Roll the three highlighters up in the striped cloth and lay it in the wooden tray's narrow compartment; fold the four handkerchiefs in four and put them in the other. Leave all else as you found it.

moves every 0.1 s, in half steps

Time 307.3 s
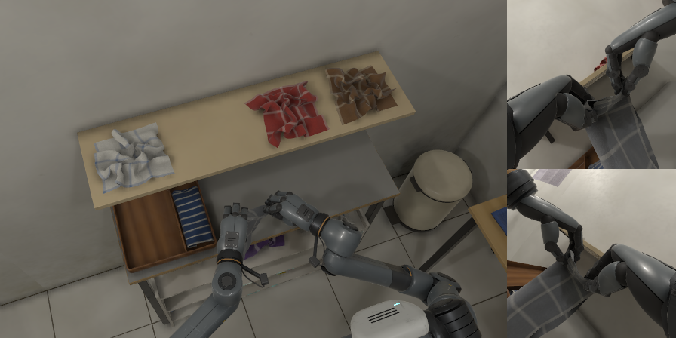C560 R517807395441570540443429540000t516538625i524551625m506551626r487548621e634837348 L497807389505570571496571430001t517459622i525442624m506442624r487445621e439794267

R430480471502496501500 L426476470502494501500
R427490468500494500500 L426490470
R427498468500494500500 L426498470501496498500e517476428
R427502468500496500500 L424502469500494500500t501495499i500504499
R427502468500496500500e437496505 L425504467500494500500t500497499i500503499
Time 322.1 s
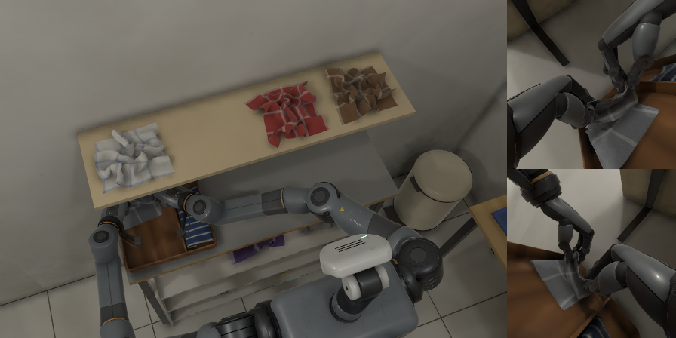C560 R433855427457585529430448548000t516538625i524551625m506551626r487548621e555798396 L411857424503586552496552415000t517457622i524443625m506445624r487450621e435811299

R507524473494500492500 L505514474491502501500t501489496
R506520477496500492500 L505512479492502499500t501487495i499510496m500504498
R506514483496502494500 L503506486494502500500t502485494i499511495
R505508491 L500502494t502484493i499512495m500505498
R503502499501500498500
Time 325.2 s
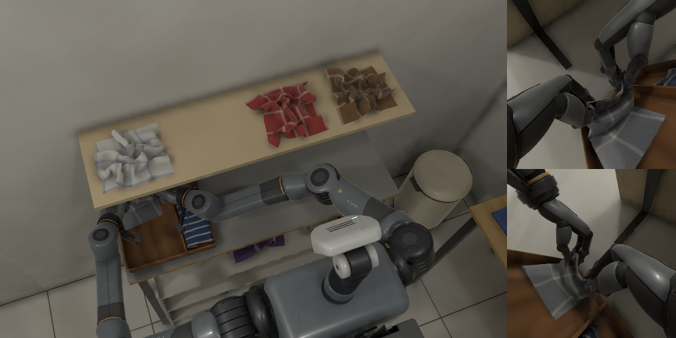C560 R431849430455584530430446547000t516538625i524551625m506551626r487548621e556796409 L411853426502584554497554416000t517457622i524443625m506445624r487450621e432809299

R491476533504500506500e496492501 L493486525509498499500
R490480535504500506500e494498498 L494488528506498500500
R490482535504500508500e495502496 L493488527506498500500
R490484535504500508500 L494490528506498500500
R491492531 L494498523506498500500
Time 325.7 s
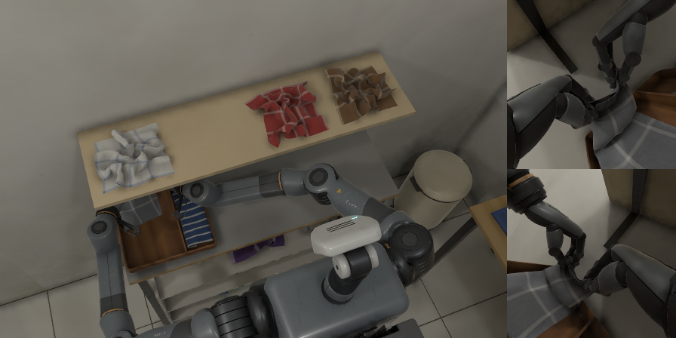C560 R428843440450580533433440544000t516538625i524551625m506551626r487548621e554796408 L409850434501580560499560420000t517457622i524443625m506445624r487450621e433813305

R493504525501500503500 L496504518
R497520516500500500500 L497516509500502500500
R499534504499500497500 L499526504496502501500
R502536494498500495500 L500526494493502502500
R503532484496502494500 L501522485493502502500
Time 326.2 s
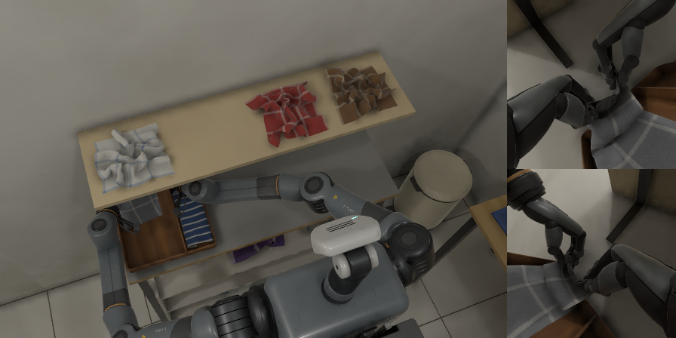C560 R427850443451581532432441545000t516538625i524551625m506551626r487548621e552800404 L408854436501581558498559419000t517457622i524443625m506445624r487450621e434815308

R507522475496502494500 L505514479494502500500
R509518463496502494500e506494506 L509510474492502499500
R511516462496502494500 L508508471492502499500
R513514464496502492500 L508506471494502500500
R513516464496500492500 L508510471494502500500
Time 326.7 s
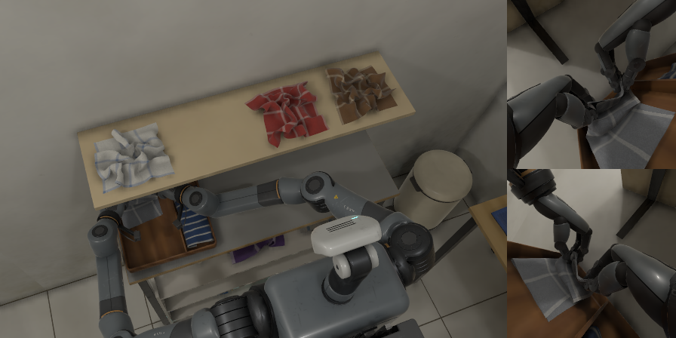C560 R430855434456585530430447549000t516538625i524551625m506551626r487548621e553800405 L410858429502585553496553415000t517457622i524443625m506445624r487450621e433811303

R511514464498500495500 L509510474493502502500
R511514464496500494500 L509510474491502501500
R510514465496500494500e501496504 L507508473494502500500
R509512474498500495500e497494503 L505506479496502501500
R507508479 L505506485496502501500
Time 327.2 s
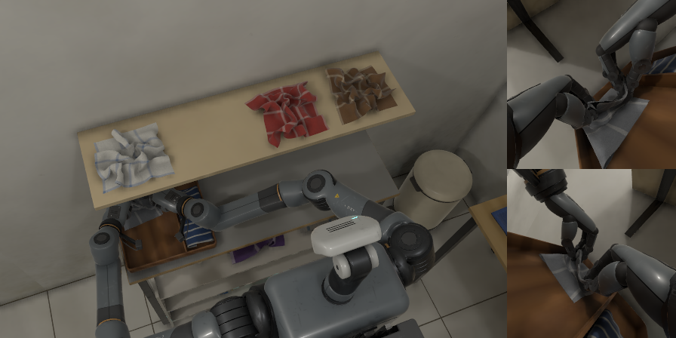C560 R433859425461588527428452550000t516538625i524551625m506551626r487548621e554800406 L412860422503588548494548412000t517457622i524443625m506445624r487450621e432807298

R504504489 L503502492
R501502496498500499500
R500500500
hold
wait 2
Rt502519493i499489495m500494496r500501500 Lt500497499i500504498m500500499r500498500
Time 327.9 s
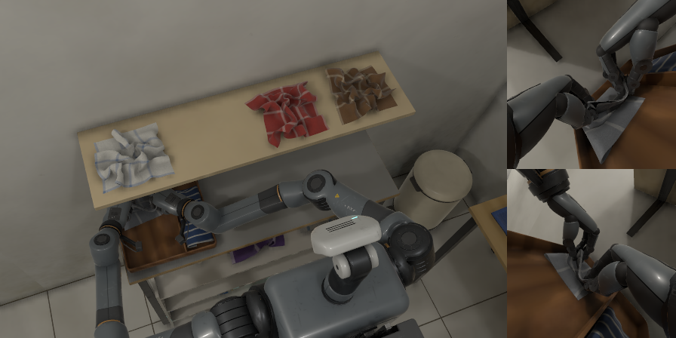C560 R433860423461588526427453550000t516538625i524552625m506551626r487548621e554800406 L413861421503588547494547412000t517457622i524443625m506445624r487450621e431806297

R500500500501500498500t501506497i500502500m500502498r499507500 L500498500498498499500t500504501i500501499m500498500r499494500
R501500498t501503499i500500499m500501499r500505500 L501498498t500507501i500499499m500497500r499492500
R501498496499500497500t501496499i501506499m500507499r499508500 Lt500511501i501495500m500493500r499491500
Rt501498500i500502499m500503500r500503500 L501500496498500499500t500507501i500497501m500497501r500496500
R501500498t500493499i501508498m500508499r499507500 L503498497t500508501i501493501m500493501r499493500
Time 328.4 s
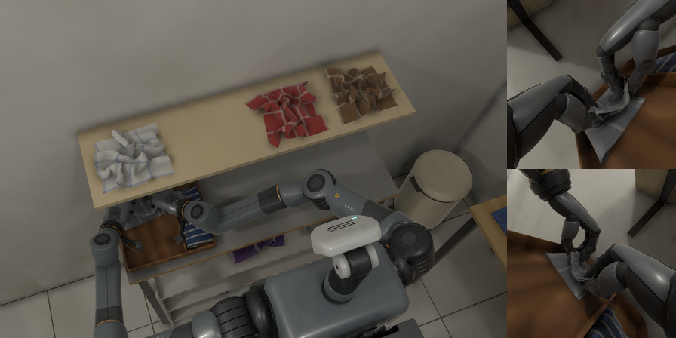C560 R433860423463589526427454550003t517537624i524556625m506556625r487556621e554799406 L413860420503589546495546411010t517467623i525440625m506440624r486440621e431805297

R503500497t500497500i500503500m500502500r500503500 L503498497t500503500i500497500m500498500r500497500
R505498491t500493500i501507500m500507500r499508500 L503498491t500506500i501494500m500494500r499493500
R507496486t500496500i500503501m500503500r500504500 L505496480t500501500i500499500m500499500r500499500
R512494477t500492500i501508500m500508500r499509500 L508492471t500506500i501495500m500494500r499494500
R517490470t500498500i500502500m500502500r500503500 L508490465t500502500i500499500m500498500r500498500
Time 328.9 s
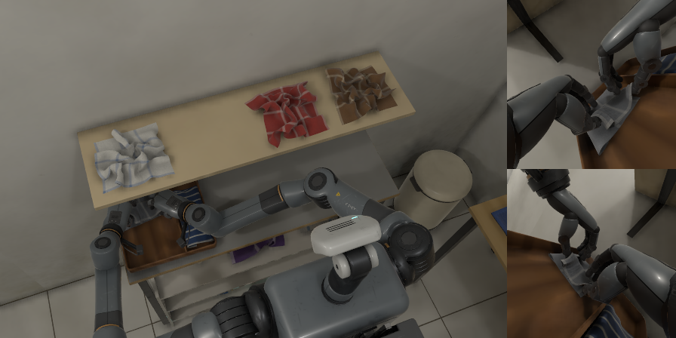C560 R435859420463589526427455551017t517530623i525564624m506564624r486564621e555799408 L414859416503589545495545411021t517472624i525434625m506434625r486434621e431803293

R525482466500502500500t500493500i501506500m500507500r499507500e515488518 L508486458t500505500i500495500m500495500r500495500
R531476466t500497500i500502500m500502500r500502500e518482521 L510480453t500501500i500498500m500499500r500499500
R537474468500504500500t500495500i500505500m500505500r500504500e522484523 L508476452t500503500i500496500m500497500r500497500
R540472472 L505474455i500498500
R544472477501504498500r500502500 L503474461
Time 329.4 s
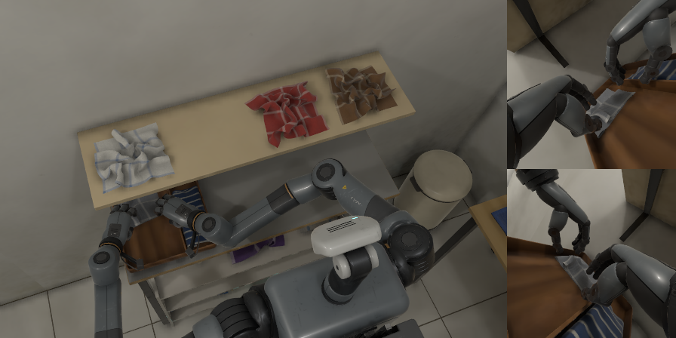C560 R444853411463589527428454552030t517524623i526570624m506570624r485570621e561796413 L416854404503589545495545411030t517476624i526429625m506430625r485429621e434798281

R546472482501506498500 L502472465500498500500
R546472484500506500500 L499474468
R547472487500506500500e529486519 L498472470
R548472489498506499500e528482518 L497472471
R546474491498506499500 L497474473500498500500
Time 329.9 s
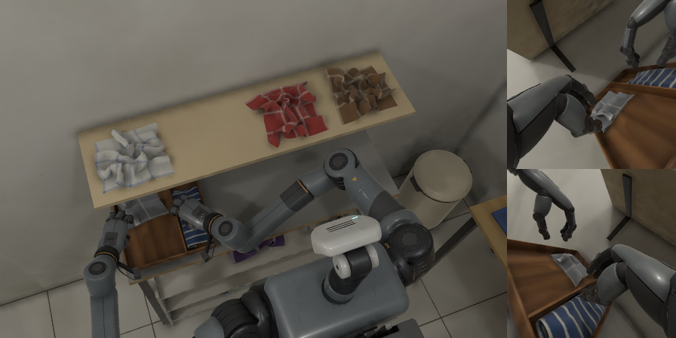C560 R457845407465589529431454556032t517523623i526571624m506571625r485571621e569792419 L416846395502589545495545411032t517477624i526429625m506429625r485429621e437791273

R539480492501506498500 L499478478
R527486495 L499486485
R513492498 L498492493
hold
hold
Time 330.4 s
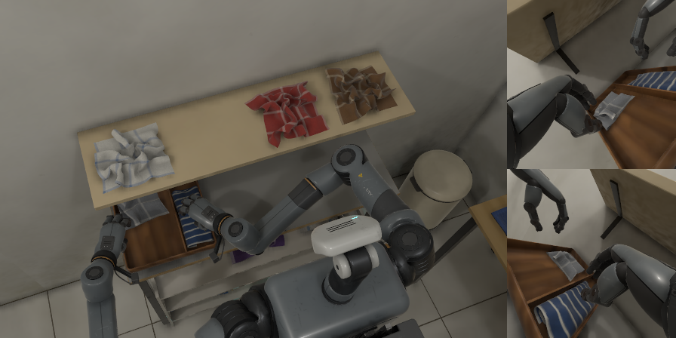C560 R463841406466589530432455558032t517523623i526571624m506571625r485571621e573791421 L415843392502589545496545411032t517477624i526429625m506429625r485429621e439788269

hold
R507498498500502500500 L501506509496504501500
R516496497 L502512518489508500500
R526496499499502502500 L503516529482512502500
R532494499499504502500e520494509 L502520537478514503500i500501500m500501500r500501500
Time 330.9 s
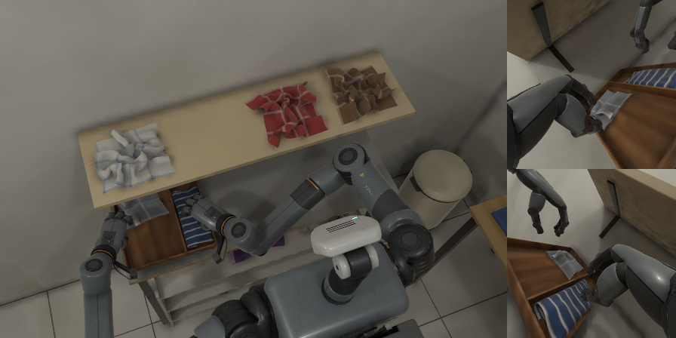C560 R466841405466589530433455559032t517523623i526571624m506571625r485571621e575791422 L416845395504592538491538408032t517477624i526429625m506429625r485429621e434783276

R539492499500504500500 L503522539475514504500
R539492497501504498500 L503522535475514504500t500499500e467460575
R540492495500504500500 L501520532477512505500e475478570
R540492495500504500500 L503520529477512505500e481496561
R544492496500504500500 L505522529475512506500e483512560
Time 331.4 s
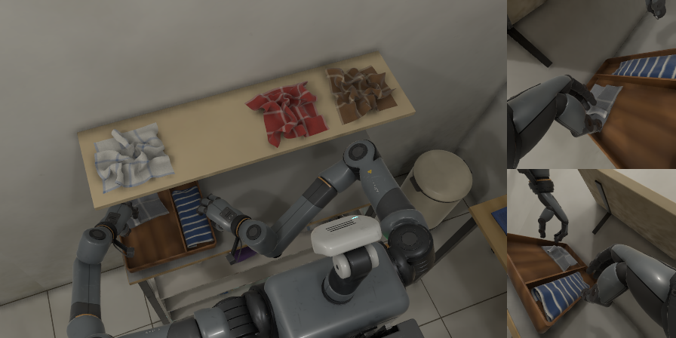C560 R477839404467589531435454561032t517523623i526571624m506571625r485571621e582790424 L416852403504599516478516404030t517476624i526430625m506430625r485430621e425775296

R548490496500506500500 L505524529475512506500e485522560
R551488495500506500500 L506524530475510506500
R553488495498506499500 L508524526474510508500
R546492497 L506520519478508507500
R533494497501504498500e518496502 L504514514485504505500
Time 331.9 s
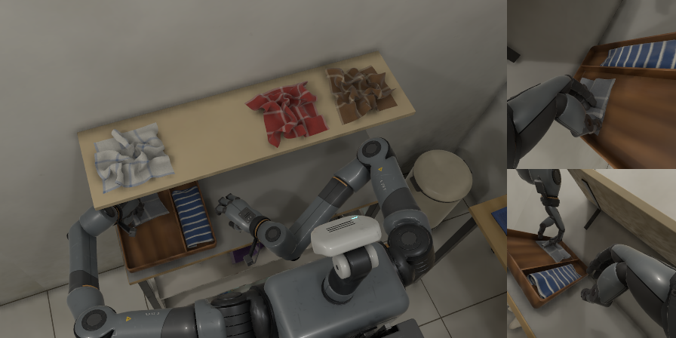C560 R490836403468589532439455564032t517523623i526571624m506571625r485571621e592789426 L417859409498600492469492405030t517476624i526430625m506430625r485430621e423781311

R518496496e508494503 L502508507492502504500
R507498498e502496501
Re500498500
hold
hold
hold
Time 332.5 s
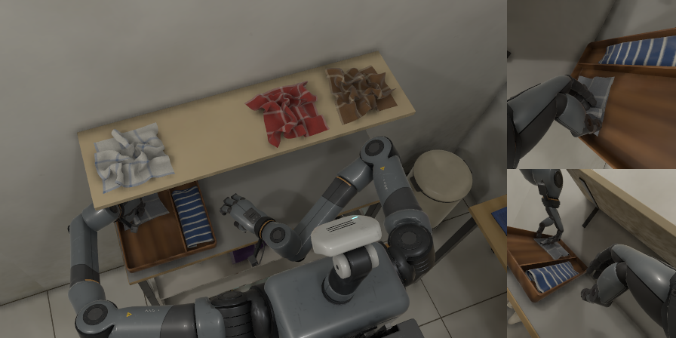C560 R493835403469589533439455565032t517523623i526571624m506571625r485571621e593789426 L417860410496599489468488406030t517476624i526430625m506430625r485430621e423781313

hold
hold
R500500500 L500500500
hold
L500502500
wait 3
L502502501
hold
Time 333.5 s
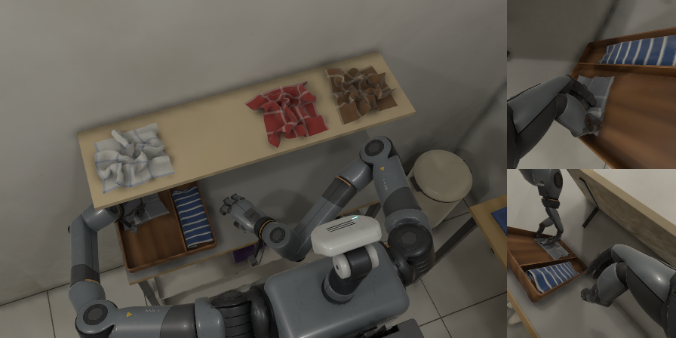C560 R493835403469589533439455565032t517523623i526571624m506571625r485571621e593789426 L417861410497599489468488406030t517476624i526430625m506430625r485430621e423782313

L500500500
L497500497
L496500494
L494500494
L494502492
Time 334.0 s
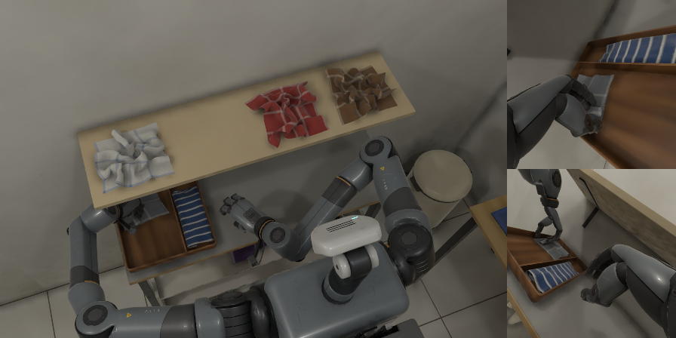C560 R493835403469589533439455565032t517523623i526571624m506571625r485571621e593789426 L416861409496599489468488406030t517476624i526430625m506430625r485430621e423782313

L493502491
L493502491
L493500491
L493500491
L494502492
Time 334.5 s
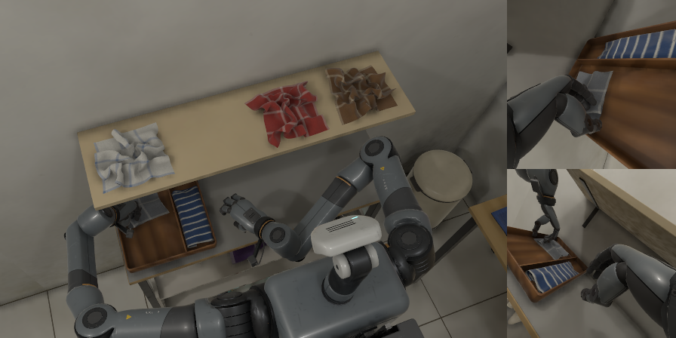C560 R493835403469589533439455565032t517523623i526571624m506571625r485571621e593789426 L414861407496599489468488406030t517476624i526430625m506430625r485430621e423781311

L494502492
L494502494
hold
hold
L500496500502498501500t500502500i500499500m500499500r500499500
